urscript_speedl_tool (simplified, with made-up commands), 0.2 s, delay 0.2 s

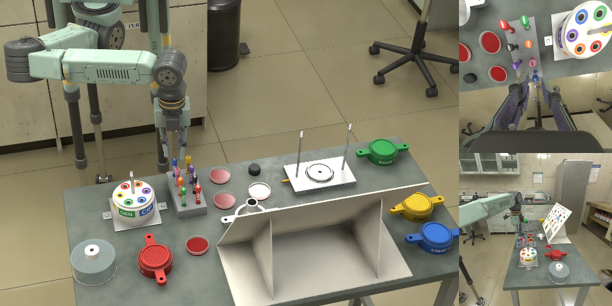R -109 1197 1329, 0 100 0, -100 0 -9, 23. Camera 1317, 2 67 74, 100 -2 0

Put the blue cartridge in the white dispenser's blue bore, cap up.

speedl(in_tool([0.000, 0.001, 0.053, 0.00, 0.00, 0.00]), a=5)
rq_move(235)
